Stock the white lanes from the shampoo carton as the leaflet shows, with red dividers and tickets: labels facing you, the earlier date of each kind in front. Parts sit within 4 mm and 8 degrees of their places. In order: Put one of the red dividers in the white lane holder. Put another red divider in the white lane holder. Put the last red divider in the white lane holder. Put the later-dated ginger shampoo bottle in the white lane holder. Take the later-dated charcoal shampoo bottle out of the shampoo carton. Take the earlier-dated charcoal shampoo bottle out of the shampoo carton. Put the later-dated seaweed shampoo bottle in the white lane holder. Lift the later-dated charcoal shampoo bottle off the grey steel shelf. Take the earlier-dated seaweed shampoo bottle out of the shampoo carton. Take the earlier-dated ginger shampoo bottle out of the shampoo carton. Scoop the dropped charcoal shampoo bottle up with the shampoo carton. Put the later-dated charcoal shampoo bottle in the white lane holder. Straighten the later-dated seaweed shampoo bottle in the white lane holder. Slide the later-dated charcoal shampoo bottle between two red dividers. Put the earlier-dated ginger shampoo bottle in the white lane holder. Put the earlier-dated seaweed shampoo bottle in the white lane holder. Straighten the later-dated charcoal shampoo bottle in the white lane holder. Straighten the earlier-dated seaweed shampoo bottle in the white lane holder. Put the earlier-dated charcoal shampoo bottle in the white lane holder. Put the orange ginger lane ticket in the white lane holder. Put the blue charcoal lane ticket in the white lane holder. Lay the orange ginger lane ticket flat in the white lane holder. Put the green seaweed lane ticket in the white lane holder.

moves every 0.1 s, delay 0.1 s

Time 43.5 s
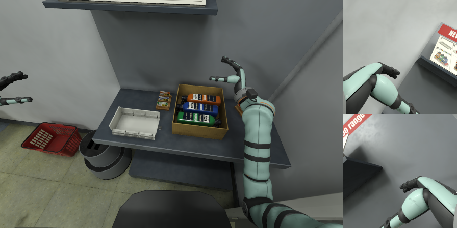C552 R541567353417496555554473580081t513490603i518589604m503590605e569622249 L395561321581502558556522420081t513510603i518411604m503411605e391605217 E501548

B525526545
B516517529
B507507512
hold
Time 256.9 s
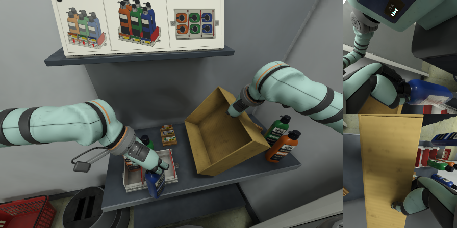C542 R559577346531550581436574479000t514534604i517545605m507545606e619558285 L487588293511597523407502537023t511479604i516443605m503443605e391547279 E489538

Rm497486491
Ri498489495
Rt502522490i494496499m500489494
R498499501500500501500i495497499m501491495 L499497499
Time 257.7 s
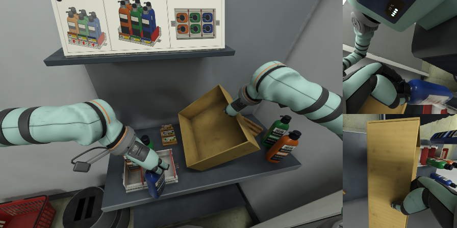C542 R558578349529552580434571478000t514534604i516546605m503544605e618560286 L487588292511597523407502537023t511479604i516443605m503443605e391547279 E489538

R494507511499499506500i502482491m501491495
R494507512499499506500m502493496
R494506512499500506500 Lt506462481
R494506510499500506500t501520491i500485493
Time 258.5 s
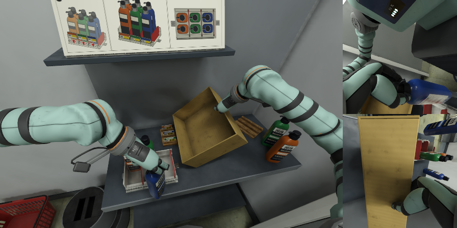C542 R553586359519559578423559474000t513534604i515545605m502545605e613570290 L487588292511597523407502537023t513479604i516443605m503443605e391547279 E489538

R496505506499500503500m502491495
R496504506499500503500i500486493m503492496
R497502504e494509503
R498500501500500501500m502490495
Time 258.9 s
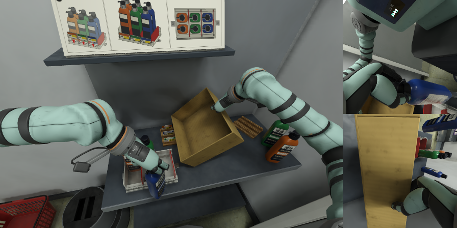C542 R552589363516561578421555474000t513534604i515545605m502545606e611573291 L487588292511597523407502537023t513479604i516443605m503443605e391547279 E489538

Ri502483491
hold
hold
R501503499t502520491i500486494m501489494
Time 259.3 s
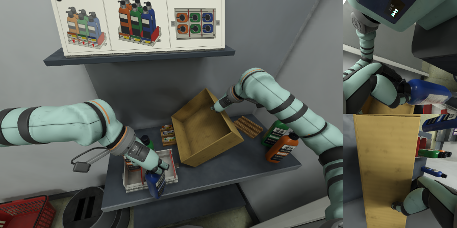C542 R551589363516561578420555474000t513534604i517544605m503545606e610575291 L487588292511597523407502537023t513479604i516443605m503443605e391547279 E489538

R501508499i499488494m501488493
R501510499i500486494m500487493
R501510500t500521491i501483492m498490495
R501508502502501501500t503521490i501486493
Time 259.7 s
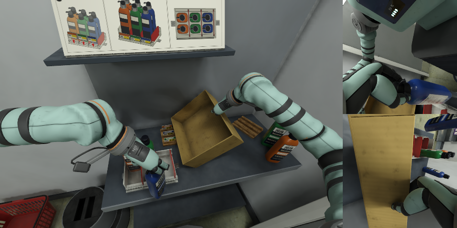C542 R552594363516561578420555474000t512533604i515543605m506544605e610577290 L487588292511597523407502537023t513479604i516443605m503443605e391547279 E489538

R500506503503501501500
R501505504503500501500t503521491
R502505505503500502500
R507507504502501503500m501490494
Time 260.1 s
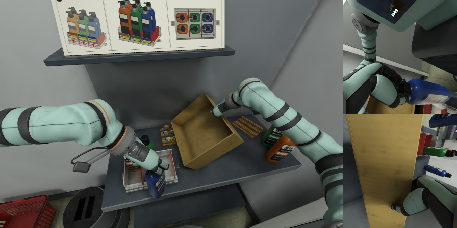C542 R553597366516558580419554476000t513532604i520542604m503544606e610581289 L487588292511597523407502537023t513479604i516443605m503443605e391547279 E489538

R511508504501501505500
R514509504500501506500
R516510503499501506500t504523490
R517512503499501507500e501513489
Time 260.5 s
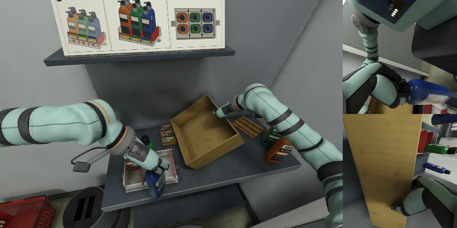C542 R558602368512559580415548478000t512531605i520542604m501544605e611585285 L487588292511597523407502537023t513479604i516443605m503443605e391547279 E489538

R518514503499500508500i496487493m503490494 Lt503462481
R518516503498500508500
R517517503498500508500
R515518502498500508500m501491495
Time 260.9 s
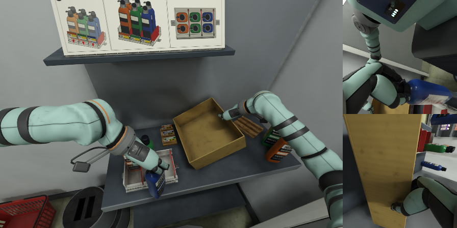C542 R566609370505562578410536477000t513532605i519542604m503543605e612590280 L487588292511597523407502537023t512479604i516443605m503443605e391547279 E489538

R513518502498500508500
R511518502499500507500
R509517501499500505500
R508516501499500504500
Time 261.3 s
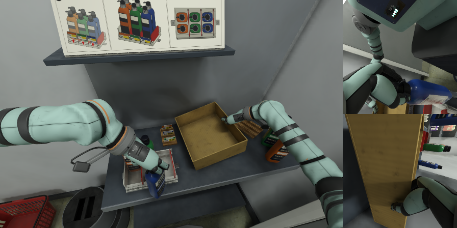C542 R572618372497564576406525476000t513531605i519542604m503543605e610594277 L487588292511597523407502537023t512479604i516443605m503443605e391547279 E489538

R508516501
R506514500500501501500
R505512500500501501500
R505511500500500501500
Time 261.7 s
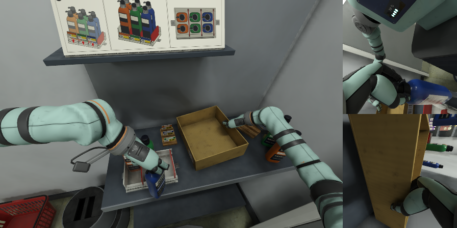C542 R575626373495565576405521476000t513531605i519542604m503542604e608598276 L487588292511597523407502537023t512479604i516443605m503443605e391547279 E489538

R504511499
R503510499
R503509499
R502506499
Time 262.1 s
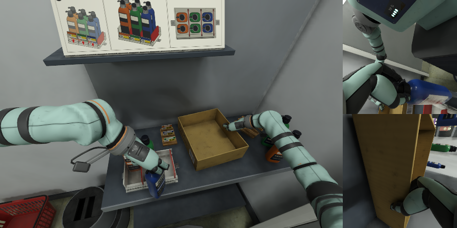C542 R577631373494565576405520476000t514531605i519542604m503542604e607600276 L487588292511597523407502537023t512479604i516443605m503443605e391547279 E489538

R501504499500500499500
R501503499t501524489i497485492m501494496
R501502499
R500500499
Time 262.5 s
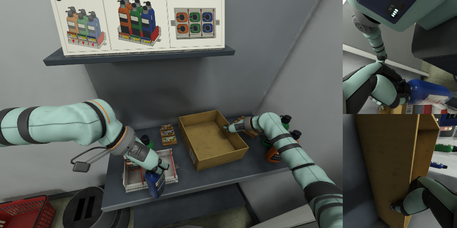C542 R578634373495565575405521476000t514531605i519542604m504541604e606601276 L487588292511597523407502537023t512479604i516443605m503443605e391547279 E489538

Rm500496498
hold
hold
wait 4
R499498499t500513496i499493497m500498499 L503497499500501500500
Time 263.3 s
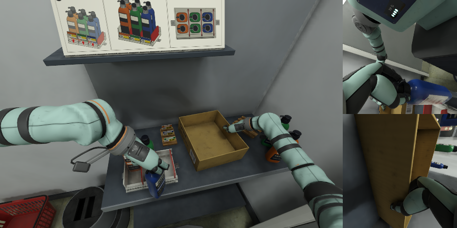C542 R578635373495565576405521476000t514531605i518542604m504542604e605601276 L487588292511597523407502537023t512479604i516443605m503443605e391547279 E489538

Rt501500500i500499500m500499500 L509497500500502500500
R499498499t500499500i500501500m500501500 L514496502500504500500
Rt500499500i500502500m500502500 L519497504500506500500t505462482
Rt500499500i500502500m500503500 L524497505501507500500
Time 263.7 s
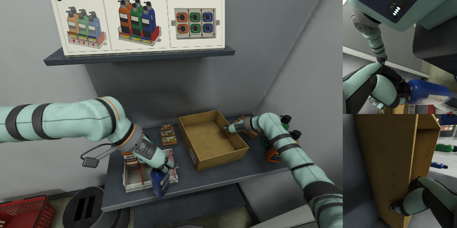C542 R578635374495565576405521476002t514529605i519544605m504542604e606601276 L492587294512597522409502541023t512479604i516443605m503443605e395547282 E489538

Rt500498499i500503500m500503500 L526496506501508500500
Rt499492499i500510500m500510500 L527496508500509499500
R499496499t499499499i500503500m500504500 L528498509500511499500
R498489498t499496500i499507501m500508501 L526499510501512500500
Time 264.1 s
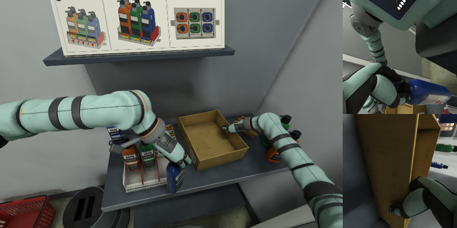C542 R578635374495565576405521476012t514525605i519550605m504549604e605601276 L504587297514597520415502553023t512479604i516444605m503443605e407548290 E489538

R498480498t499498500i499506501m500506501 L524500511501512500500
R497475498 L522503512501512500500
R496472496t499499500i500502500 L518505512501513500500
R493470489t500494500i500506500m500506500 L513507512500513499500
